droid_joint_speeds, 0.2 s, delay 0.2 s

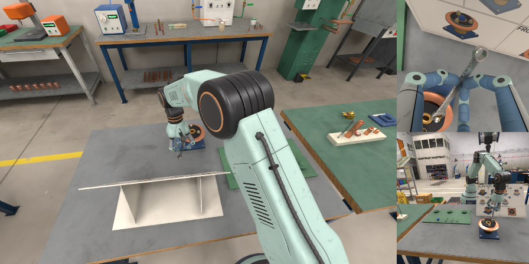R joints -20 41 77 -1 70 -51, 497 186 971, -23 -7 -97, 30 94 -13, 5, tips 0 -15 131, 4 6 131, -7 7 131. Torso joints 299. Base. Camera 50 195 1551, 67 -13 -73, -18 -98 0

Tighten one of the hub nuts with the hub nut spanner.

[0.14, -0.06, 0.06, -0.02, -0.11, 0.83, 1.00, 0.000, 0.000, 0.000, 0.000, 0.000, 0.000, 0.000, 0.000, 0.000, 0.000, 0.000, 0.000, 0.00]
